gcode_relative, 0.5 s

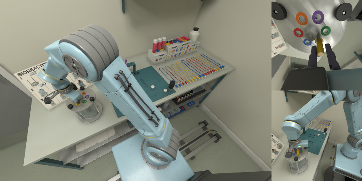R 469 308 210, 1 0 -100, -85 -53 0, 22. Base. Camera 8 151 711, 56 -28 -78, -45 -90 0

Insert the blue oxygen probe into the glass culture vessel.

G91 G1 X1.8 Y1.4 Z0.0 A0.0 B0.0 C0.0 S22.3
